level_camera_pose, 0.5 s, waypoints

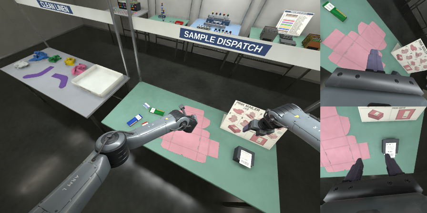R 557 677 332, 10 98 19, 93 -2 -37, 62. L 187 671 424, 24 74 62, 94 -33 3, 0. Base. Head 8 52. Camera 1054, 0 79 62, 100 0 0
R639669333510598519593498463062 L547668356524574562594467503000 B500500500 E500500

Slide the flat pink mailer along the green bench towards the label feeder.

R639702333 L547700356524574562594467503000
